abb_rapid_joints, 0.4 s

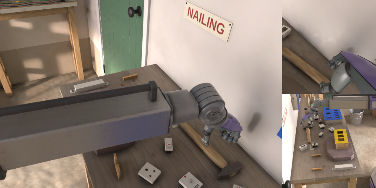R joints 9 91 298 9 -55 -16, 929 -104 75, 0 0 -100, 100 6 0, 52, tips 15 14 122, 21 81 123, 4 81 123, -13 82 120, -28 82 106. Torso joints 586. Base. Camera 502 -407 601, 37 69 -62, 89 -45 3
MoveAbsJ [9.3,90.8,298.2,9.4,-54.9,-15.9], vmax, fine, tool0;
g_MoveTo 52.4;
Set_thumb [15.3,13.8,122.0];
Set_index [20.7,81.1,123.1];
Set_middle [3.9,81.3,122.6];
Set_ring [-12.8,81.7,119.5];
Set_little [-28.0,82.4,106.3];
Set_torso [586.0];
Set_base [0.0,0.0,0.0];

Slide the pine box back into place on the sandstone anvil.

MoveAbsJ [7.8,92.8,269.9,7.5,-56.5,-12.8], vmax, fine, tool0;
g_MoveTo 53.2;
Set_thumb [15.4,13.5,122.0];
Set_middle [3.9,81.6,123.3];
Set_ring [-12.8,81.5,119.5];
Set_little [-28.0,82.0,106.3];
Set_base [0.1,0.0,0.0];
